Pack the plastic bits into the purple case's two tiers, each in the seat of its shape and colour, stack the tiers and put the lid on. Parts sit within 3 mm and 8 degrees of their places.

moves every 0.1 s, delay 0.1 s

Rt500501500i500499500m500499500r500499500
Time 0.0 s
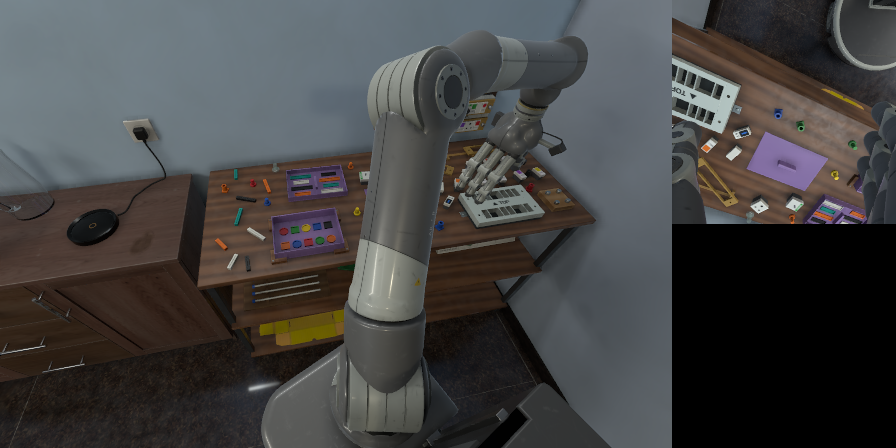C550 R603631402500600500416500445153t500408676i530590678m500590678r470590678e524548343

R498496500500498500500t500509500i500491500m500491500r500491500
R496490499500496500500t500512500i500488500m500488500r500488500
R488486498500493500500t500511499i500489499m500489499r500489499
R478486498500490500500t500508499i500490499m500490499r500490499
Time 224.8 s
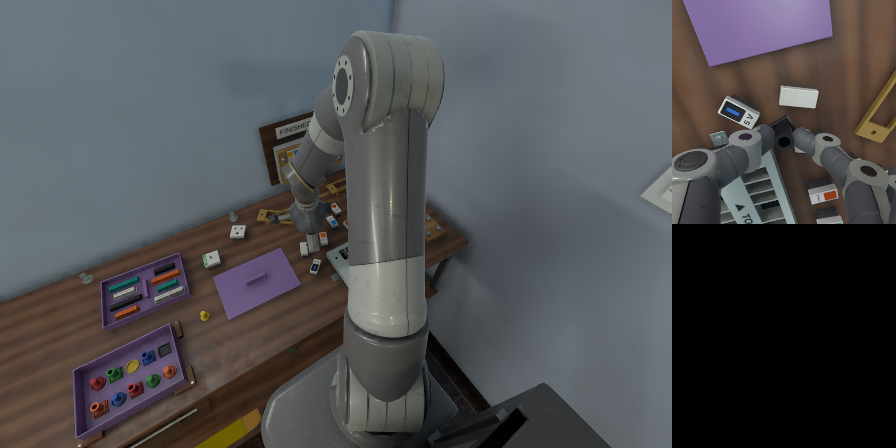C550 R475685388499600507478493597014t500480675i530611667m500517678r470616665e508539331

R458500467500502501500
R459500468500502501500
R459499468500503500500
R458500467500503500500
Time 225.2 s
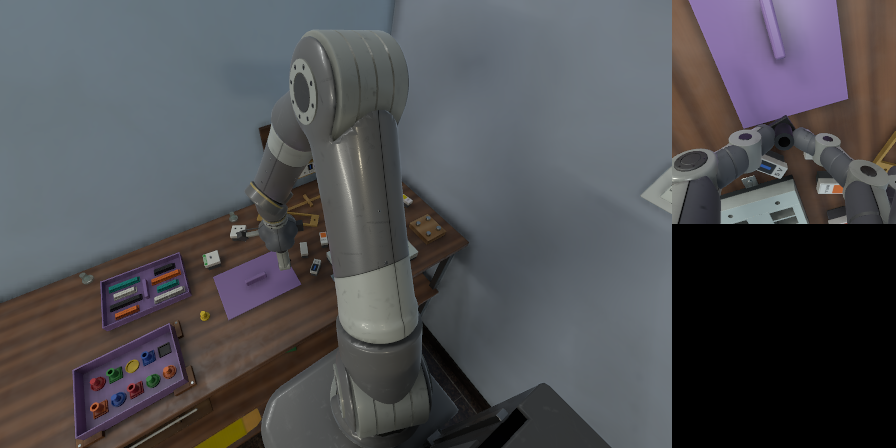C550 R456685374499600508482492598014t500480675i530611667m500517678r470616665e497537326

R458500467500502501500
R459500467500502501500
R459500467500503500500
R458500467500503500500
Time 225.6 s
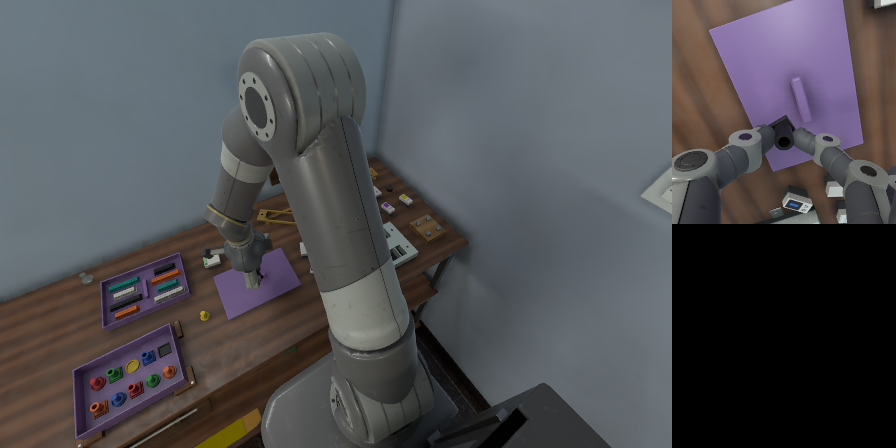C550 R438685360499600509486491599014t500480675i530611667m500517678r470616665e485537321

R458500468500502501500e478504492
R459500468500502501500e478505493
R459500468500502500500e476506491
R458500466500502500500e475508489
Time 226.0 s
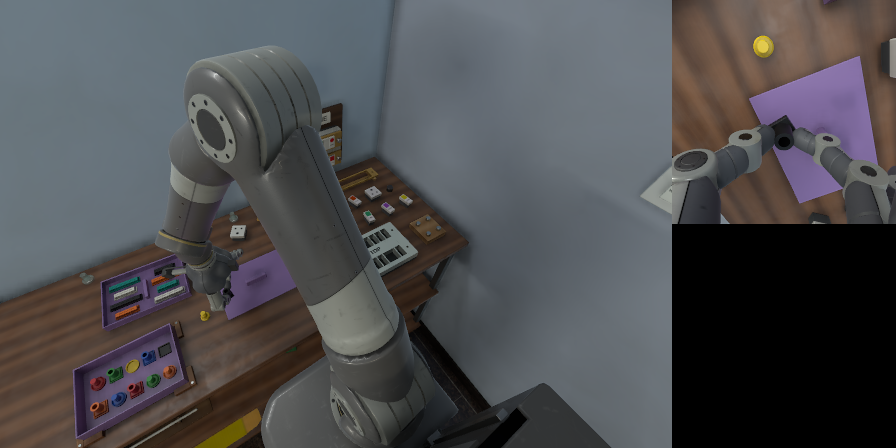C550 R419686346499600509490491599014t500480675i530611667m500517678r470616665e475539316

R458500467500503501500e476509488
R459500468500503501500e475510489
R459502468500502500500e474511489
R460505468500502500500e473514489
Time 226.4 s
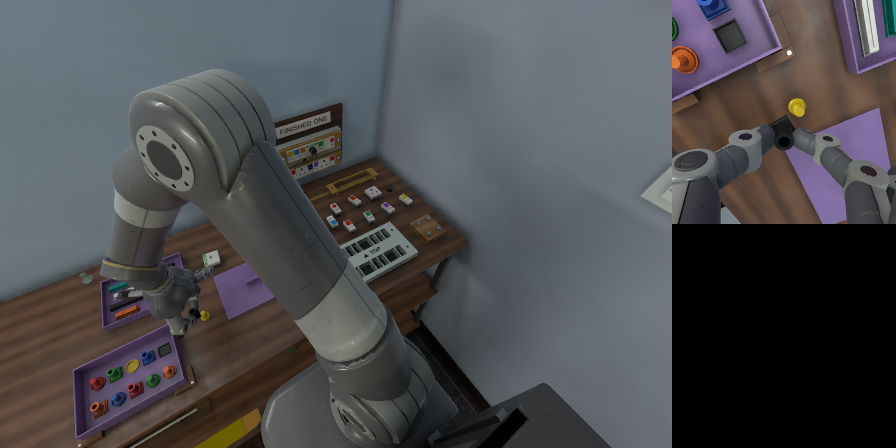C550 R400685331500600509494491599014t500480675i530611667m500517678r470616665e463543311

R464508471500503501500e474515490
R470511476e476515492
R480514484500501501500e481514495
R489514491e486512498
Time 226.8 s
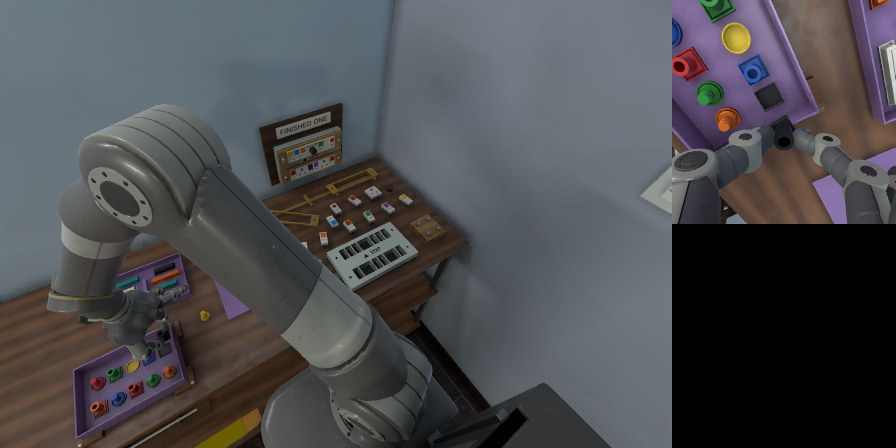C550 R386690319500600509498491600014t500480675i530611667m500517678r470616665e453550308

R496508497500501500500e493506499
R499502500e498502500
Re500500501
hold
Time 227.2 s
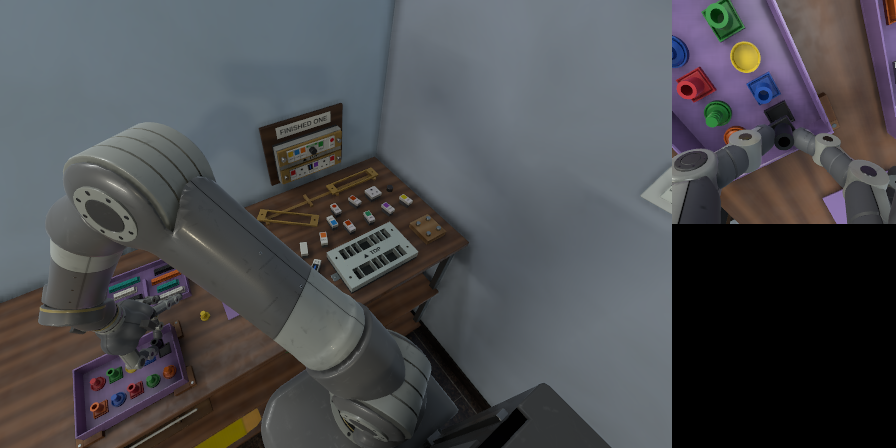C550 R384693318500600509499491600014t500480675i530611667m500517678r470616665e451552308

R501502500
R500509499501504500500
R500516499502508500500
R500517499501506499500
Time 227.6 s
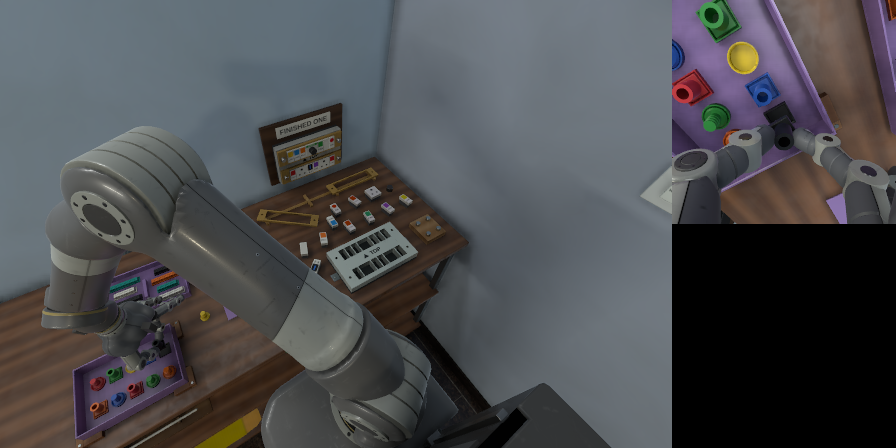C550 R384697318501599511505489599014t500480675i530611667m500517678r470616665e448554307

R500514499500503500500
R500509500
R500505500t500502500m500497499
R500503500t500501500m500499500r500501500
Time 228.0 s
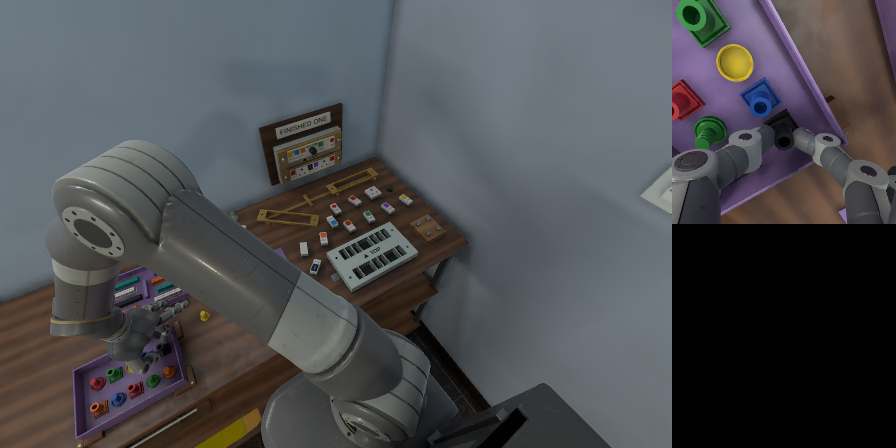C550 R384701318501599510507489599014t500480675i530611667m500517678r470616665e446556307

Rt500499500m500501500
Rt500498500m500503500
Rt500496500m500504500
Rm500503500r500499501
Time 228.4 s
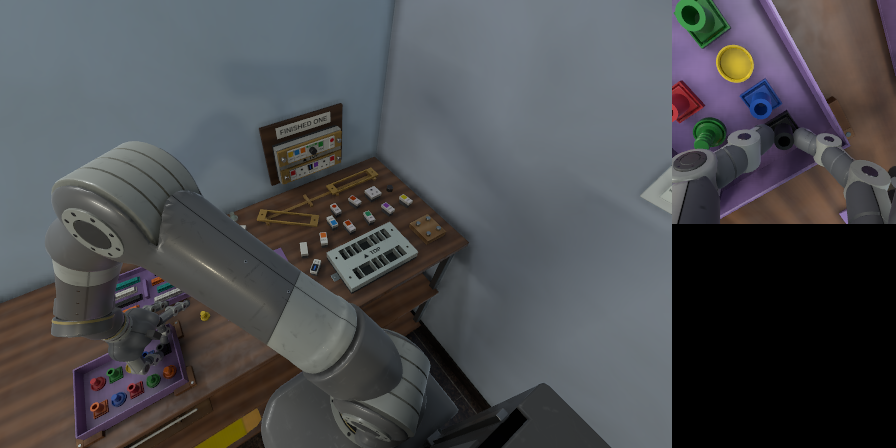C550 R384702318501599511507489599020t500477676i530611667m500520678r470616664e446557307

Rt500498500i500504497m500503500r500503498
Rt500499500i500509494r500506496
Rt500499500i500511492r500507494
R500499500i500509493r500505495
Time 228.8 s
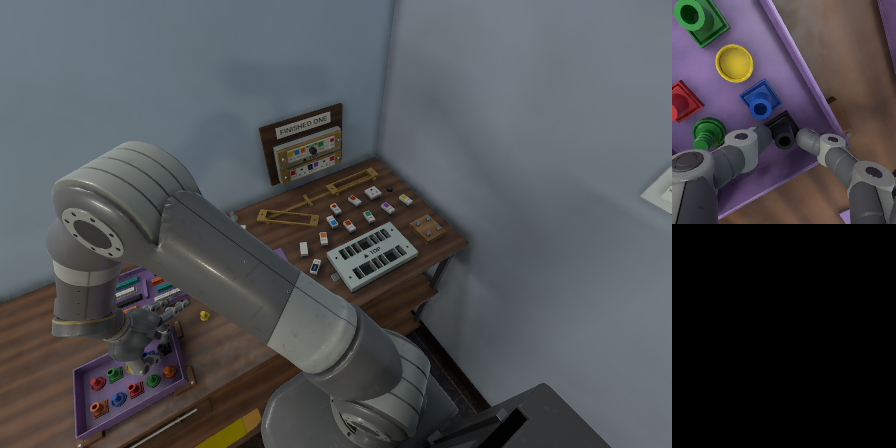C550 R384702318501599511507489599023t500476676i530619662m500522678r470620661e446557307

R500494500i500505495r500504496
R501488501r500505496
R504482505i500502498r500505496
R509480510499501500500m500499500
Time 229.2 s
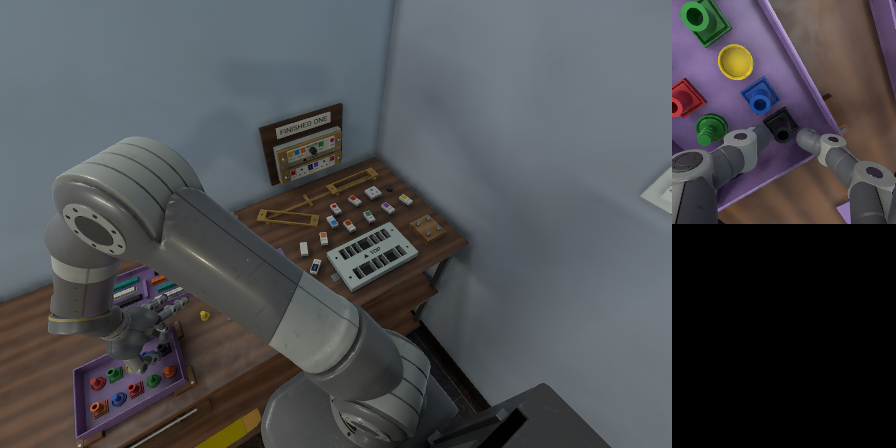C550 R385697319501599511507489599024t500475676i530620661m500522678r470623659e449554307

R516484519t500503499i500504497m500495498r500500499
R523489527498502500500t500501500i500504496m500499500r500501499
R527494532498502500500t500503499i500502498m500496499r500501499
R528498534498502500500t500500501i500502498m500502501e520494522
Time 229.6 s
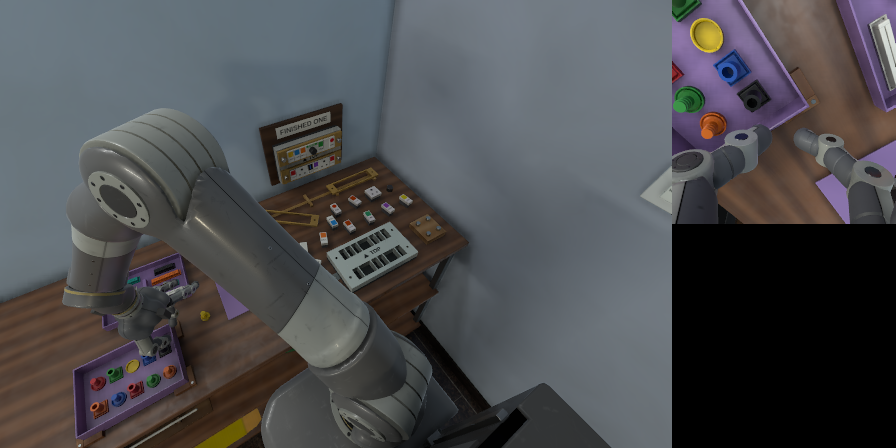C550 R394692329501600508510492599020t500477675i530623658m500520677r470621660e457548312

R525501530498502500500r500504496
R522504526498501500500
R516507519499501500500r500504496
R510508512r500505496
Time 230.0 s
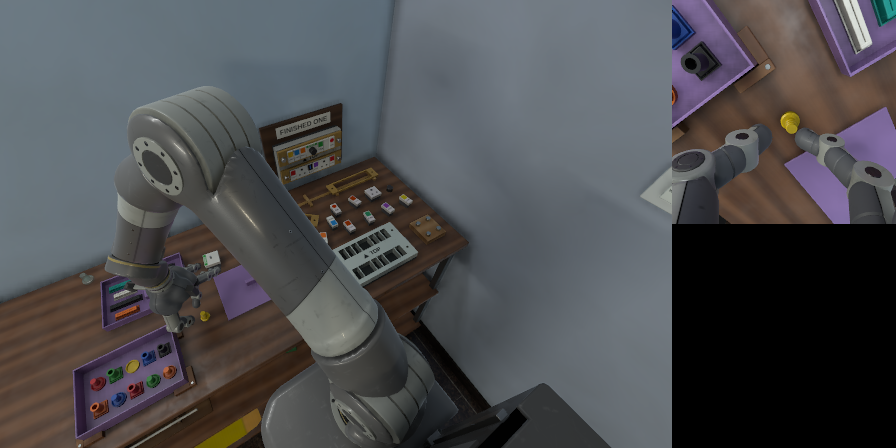C550 R403693341501600506512494599022t500476676i530624657m500521678r470621660e463548319

R505506505r500503497
R501502501500500500500r500503497
Rr500501499
hold
R500501500
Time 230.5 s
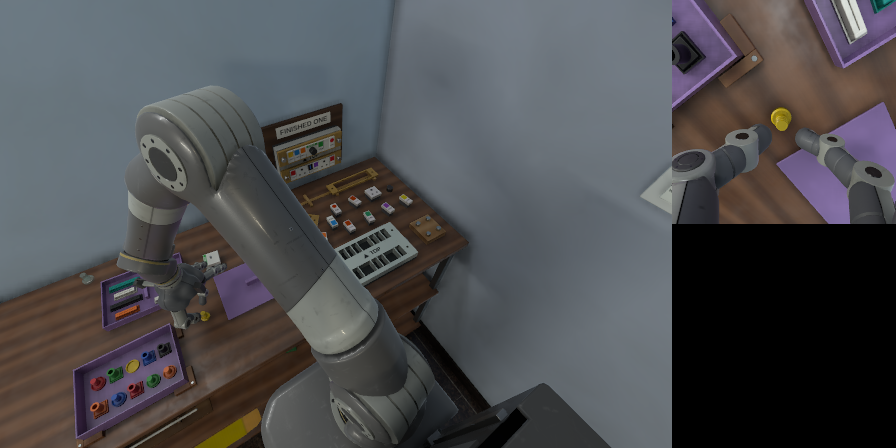C550 R404695342501600505512494599022t500476676i530624657m500521678r470625656e463548320

R500507500
R500513500
R500515500
R500514500
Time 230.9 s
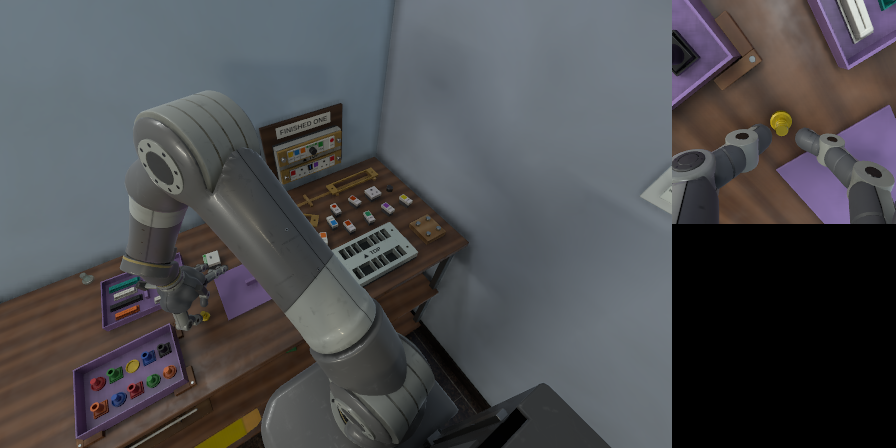C550 R404699342501600505512495599022t500476676i530624657m500521678r470625657e460551321

R500510500
R500506500t500505499m500496500
R500504500t500506499m500495500
hold
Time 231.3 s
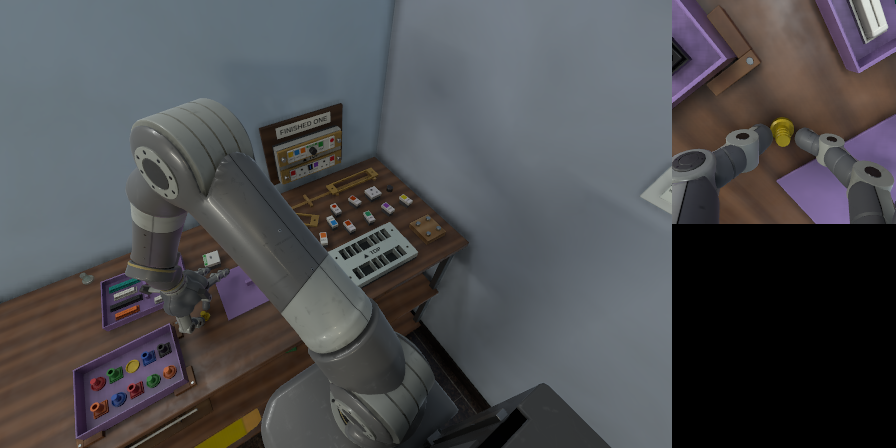C550 R404703342501600505512494599017t500479676i530624657m500519678r470625657e458553322

Rt500505500m500495500
Rt500505500m500495500
Rm500495500
Rt500502499m500496498r500499501
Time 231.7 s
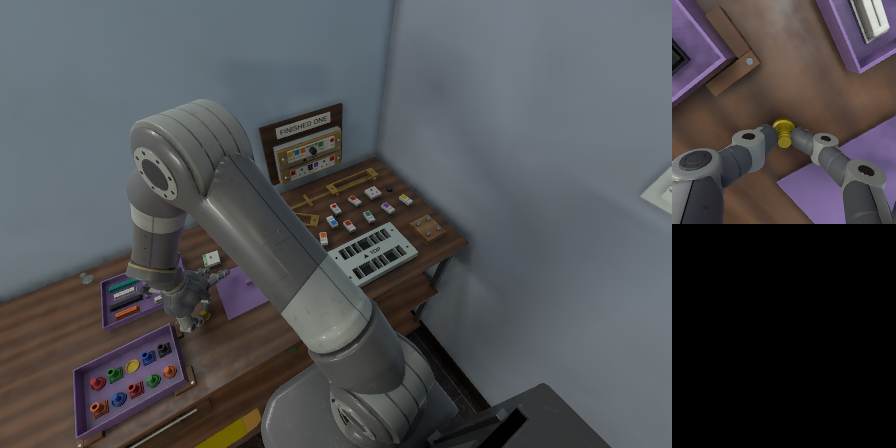C550 R404703342501600506512494599010t500483676i530624657m500516679r470625657e458553322

Rt500505498i500495504m500491496r500495505
Rt500508496i500493506m500486493r500493506
Ri500493506r500493506
Rt500510496i500492506m500486494r500490508
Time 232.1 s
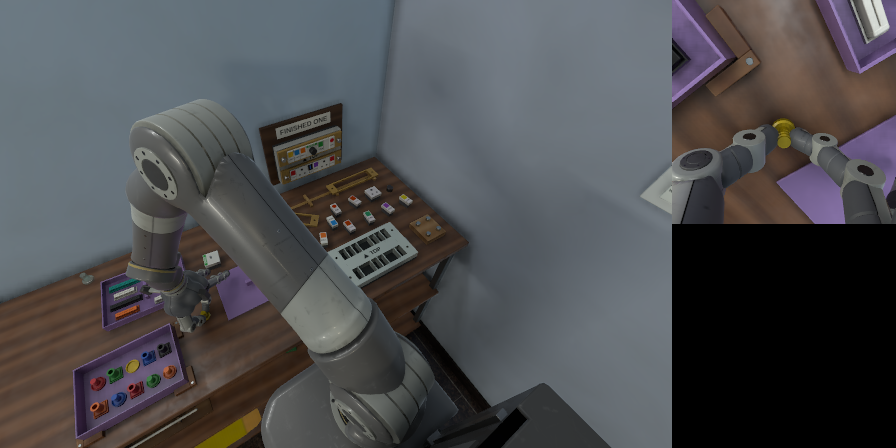C550 R404703342501600506512494599008t500483675i530619662m500514677r470617664e458553322

Ri500492506r500493505
R500497500i500492506r500494504
R500492500i500492505
R499485499i500492505r500496503
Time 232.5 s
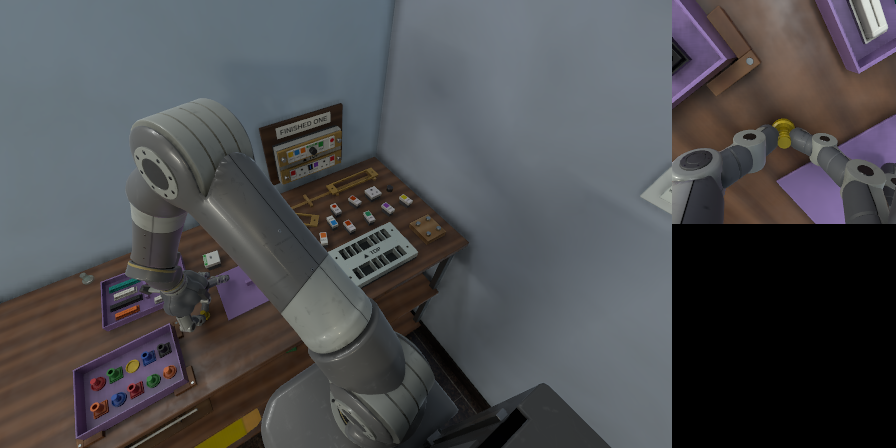C550 R404701342501600506512494599008t500484675i530610669m500514677r470609669e459552322

R496479496500499500500i500492505r500495503
R488476489500498500500i500492505m500486495
R479477481499497500500r500499500
R471483474499497500500i500497501r500498501
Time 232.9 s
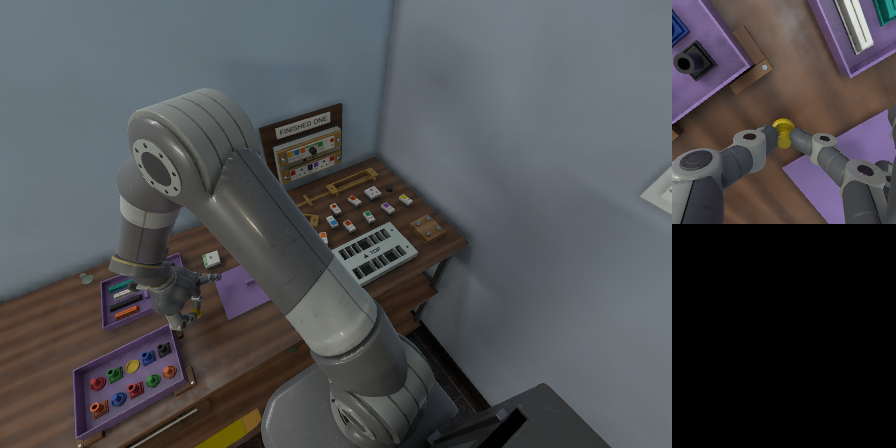C550 R399692337500600505510495599008t500484675i530600674m500514678r470604672e461548318

R467489470500496500500i500499500r500497501
R464495467500496500500i500499500r500495502e483509489
R464498467500497500500i500497501r500496502e481512491
R464500468500497500500r500495502
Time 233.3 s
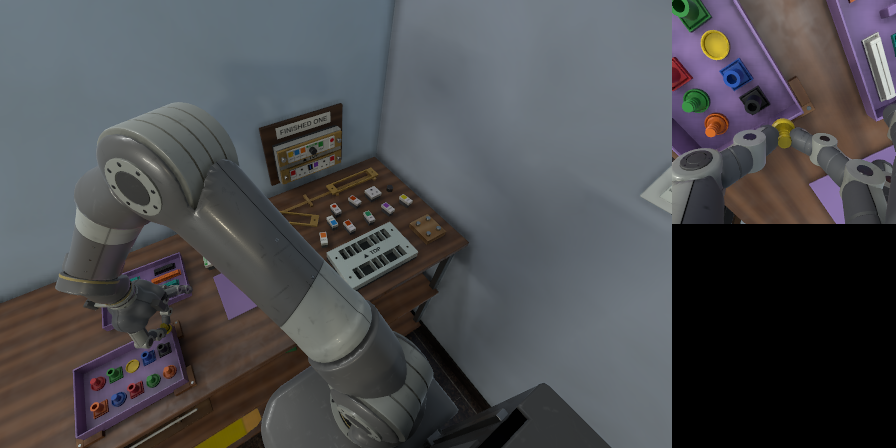C550 R384688324500600505505495600008t500484675i530598675m500514678r470600674e454551312

R464502468499496500500i500496501r500495502
R468505471499497500500
R474507476500498501500
R482510484500498501500
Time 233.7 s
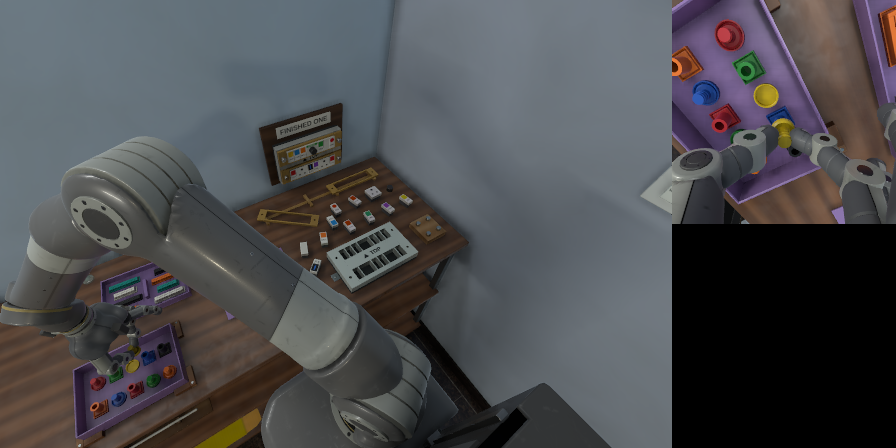C550 R370690311501600505500495600008t500484675i530594676m500514678r470595676e445558307

R490511490
R495507496
hold
hold
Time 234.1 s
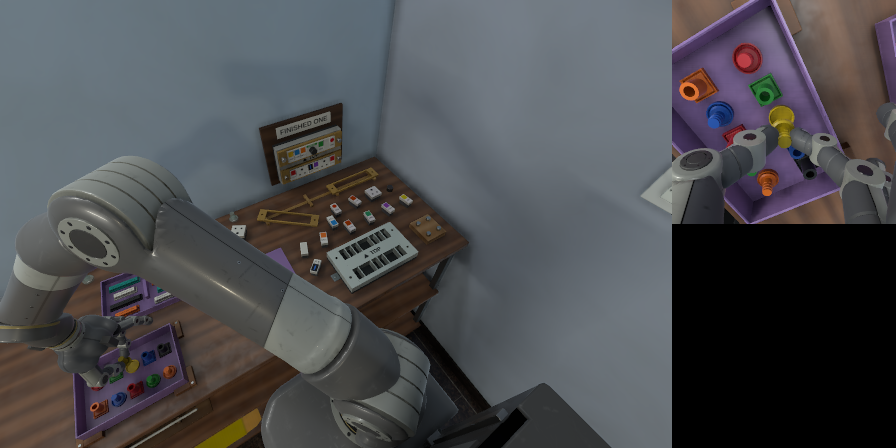C550 R367693308500600504499496600008t500484675i530594676m500514678r470595676e442561306

hold
R500509500501500500500
R500517499502499500500
R500518499
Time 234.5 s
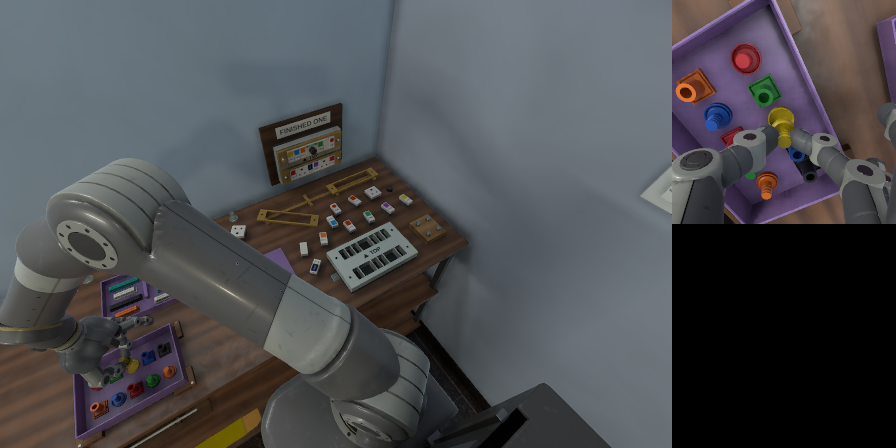C550 R367697308500600506498494600008t500484675i530594676m500514678r470595676e440562306

R501513499501500500500
R501508500
R500506500t500507498m500489496
R500504500t500502499m500496499
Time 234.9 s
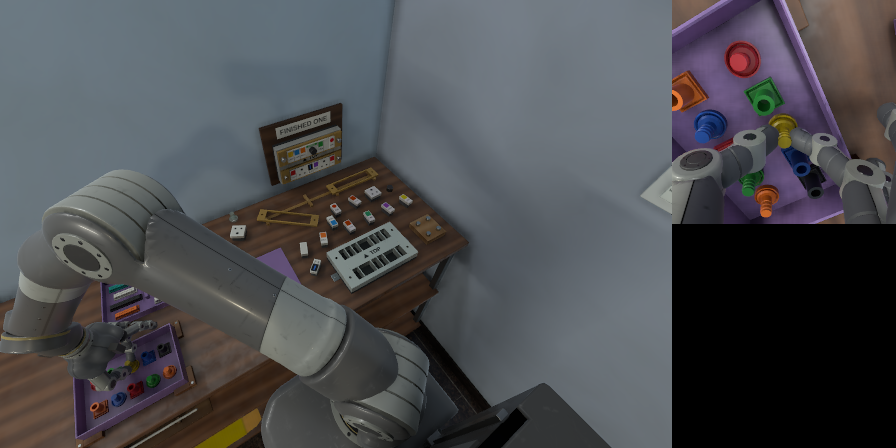C550 R367702308500600507498493600008t500484675i530594676m500514678r470595676e438565305

Rt500499500m500501500
Rt500498500m500502500
R500500500t500497500m500503500
Rt500497500m500503500
Rt500497500i500502499m500503500r500502499
Ri500513494r500513493
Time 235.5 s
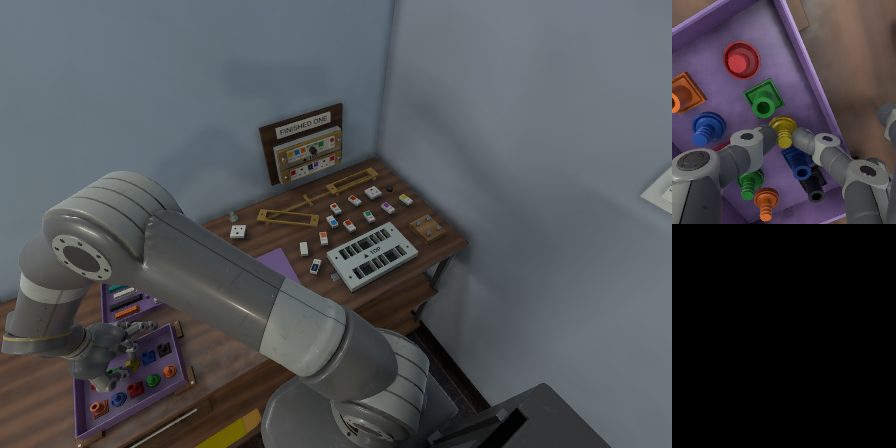C550 R367702308500600507498493600016t500480676i530595676m500519678r470596675e438565305

Rt500498500i500517491r500517491
R500498500i500521488r500517490
R500494500i500518488r500515490
R500488500i500513490r500513490
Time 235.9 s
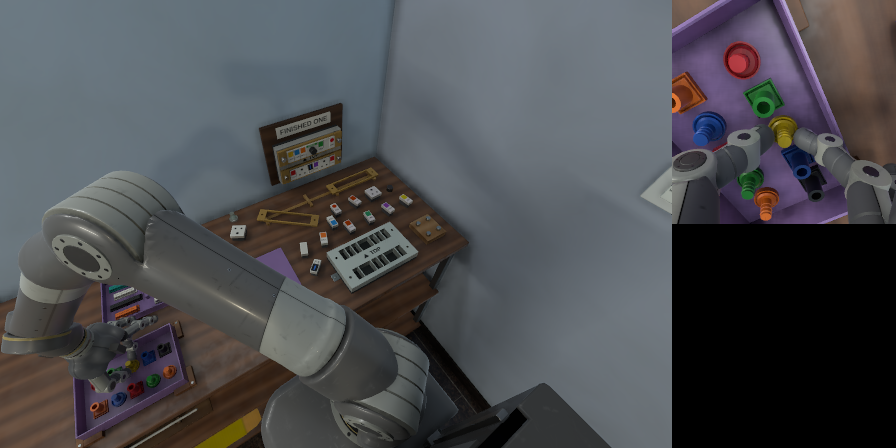C550 R367701308500600507498493600018t500478676i530617664m500520678r470614665e439564305

R501481500499500500500i500507494r500510492
R501475501498500500500i500503497
R500468503498500500500i500505496
R499465505497500500500e515486508
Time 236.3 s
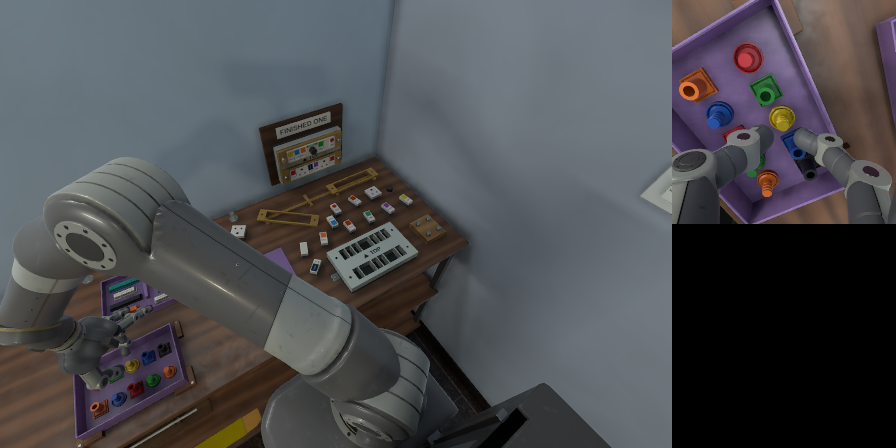C550 R367688309500600504498496600019t500478676i530622659m500520678r470624658e444558305

R497469510497500500500r500501499e513490511
R497476517497500499500
R496489517
R497499515499500500500
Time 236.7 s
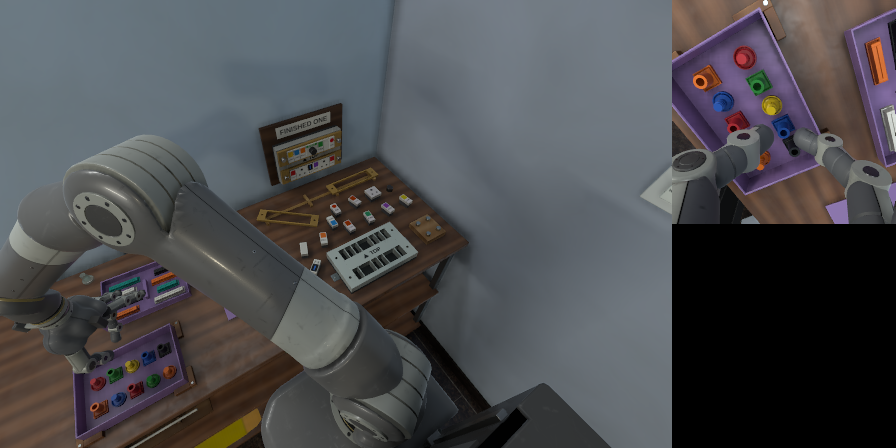C550 R365680314500600501498499600019t500478676i530625657m500520678r470624657e447556310

R498503509
hold
hold
hold
Rt500495501i500499500m500505501
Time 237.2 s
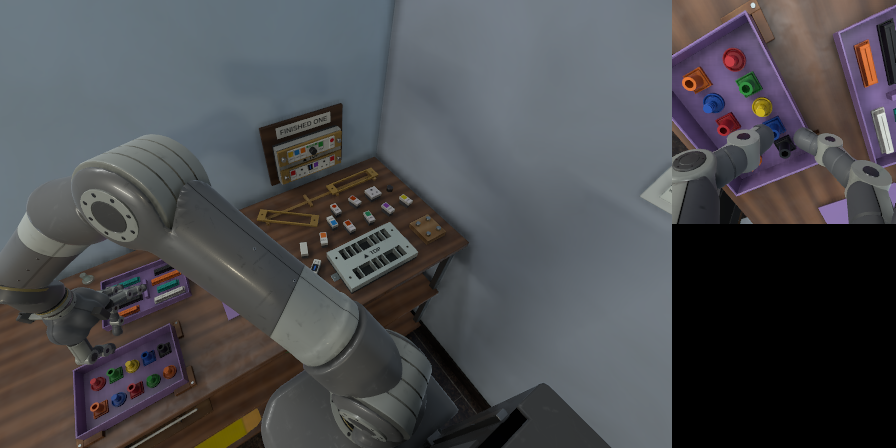C550 R365681316500600500498500600019t500478676i530625657m500520678r470624657e447557311

Rt500470505i500498501m500530504r500499501
Rt500438501i500497502m500566499r500496502
Rt500414484i500496503m500586485r500497502
Rt500429479i500496502m500565483r500497501
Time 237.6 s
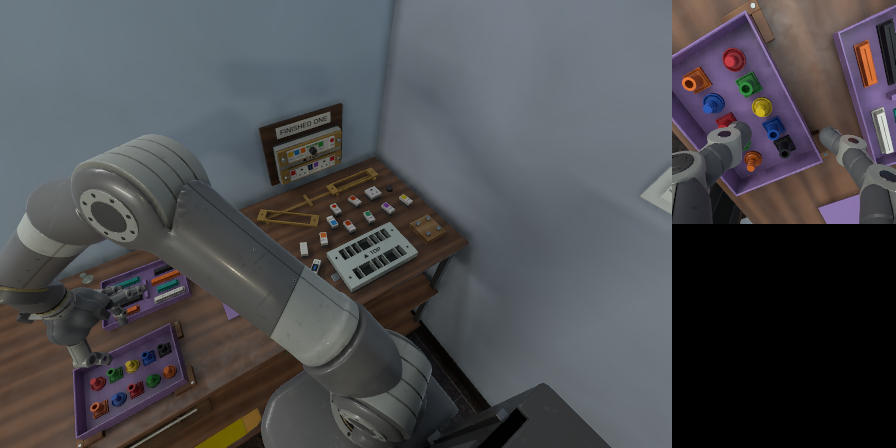C550 R365681316500600501498499600124t500429680i530622659m500576680r470621659e447557311

Rt500452476m500536484r500498500
Rt500476484m500518488r500498501
Rt500490492
Rt500495497m500507495
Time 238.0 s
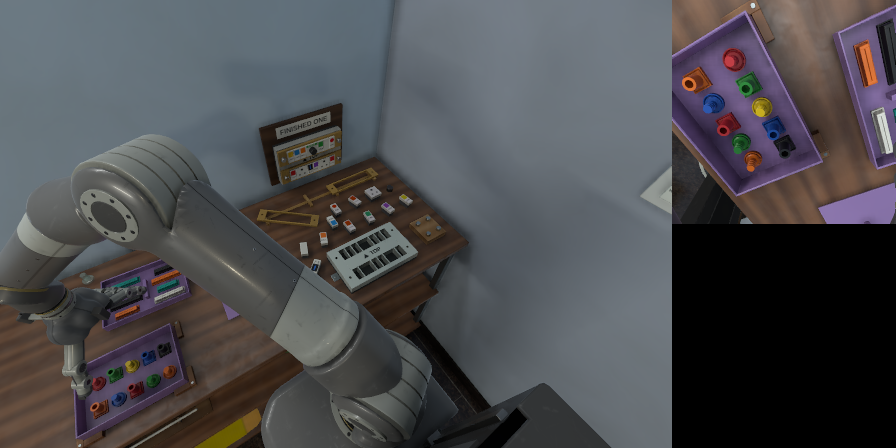C550 R365681316500600501498499600153t500384659i530619660m500616662r470619660e447557311

Rt500496497
Rt500497497
R500497501t500512510i500490506m500490506r500490506
R500492504499498500500t500514511i500487508m500487508r500487508
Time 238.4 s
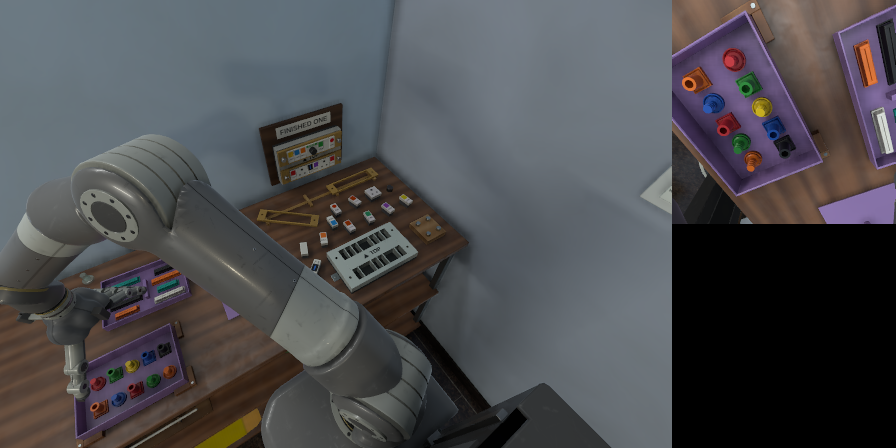C550 R365680317500600501498499600153t500382658i530617661m500617661r470617661e448557311

R498489511499496500500i500488508m500488508
R496490520500495500500t500508506i500491507m500492506r500491506
R494494528500493500500i500494504m500494504r500494504
R492497535500492500500t500503503i500494504m500494504r500495504
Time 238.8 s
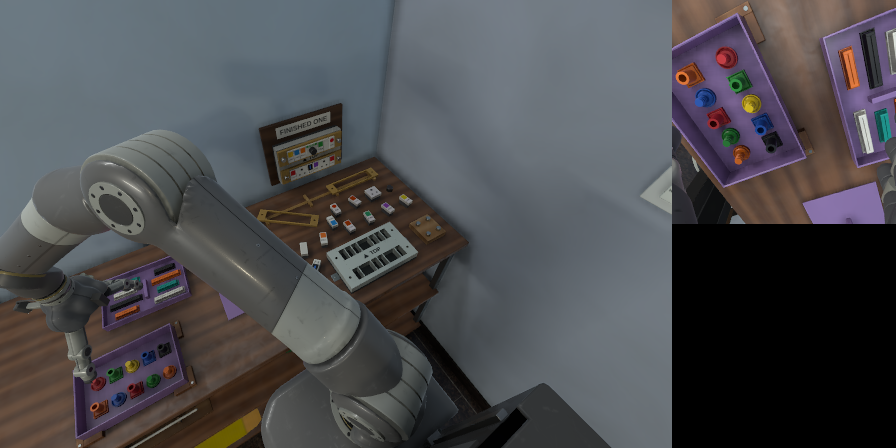C550 R363676325500600500490500600153t500394668i530604670m500604670r470604669e448558315

R491498541500491500500t500504503i500495503m500495503r500495503
R490500544500490500500t500505503i500495503m500496502r500497502
R490502544500490500500t500503502i500498502r500497502
R490506544500490500500i500499500m500499501
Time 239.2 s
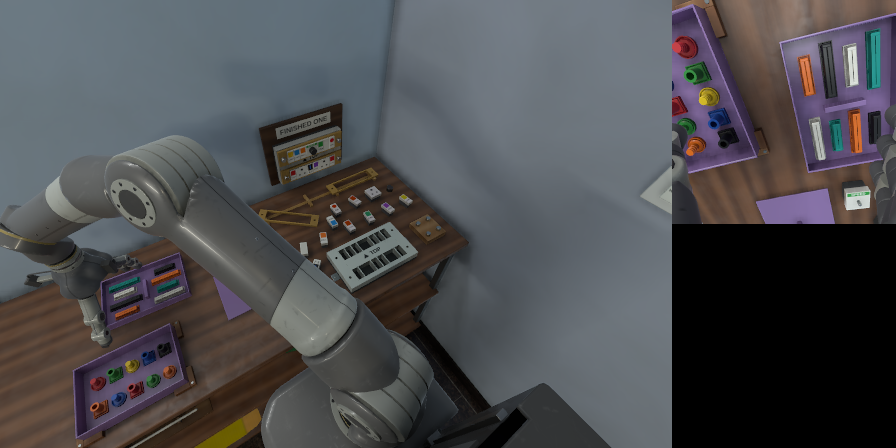C550 R359676343500600500475500597153t500398671i530599673m500599673r470600672e446566322

R491513542501490500500
R492521538501491500500
R494527530500491500500i500501500
R496531520500491501500
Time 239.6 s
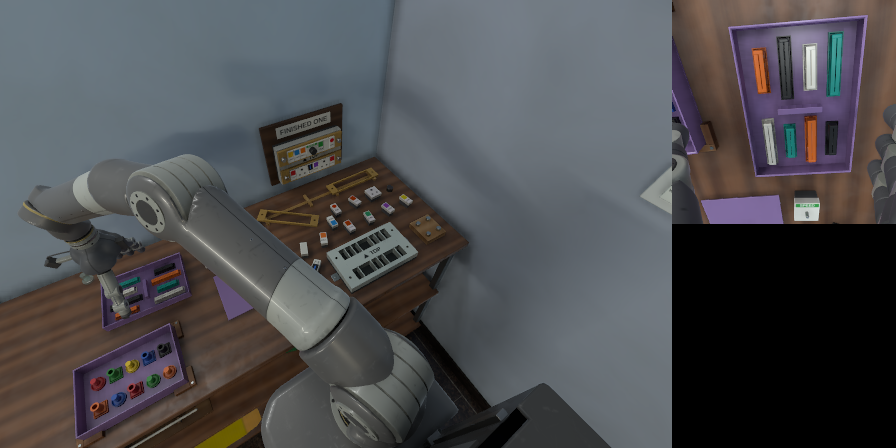C550 R356685360501600499461501592153t500398671i530599673m500599673r470599673e442579329

R497529510501493501500e497521510
R498522504501495501500
R500514501
R501506500500499500500
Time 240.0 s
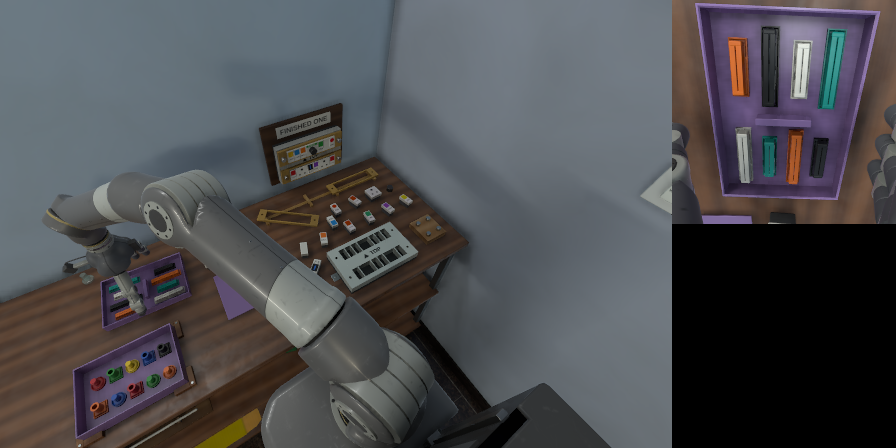C550 R355695363500600500454500589153t500398671i530600673m500599673r470599673e441587333

hold
hold
hold
R500509500
R500519500
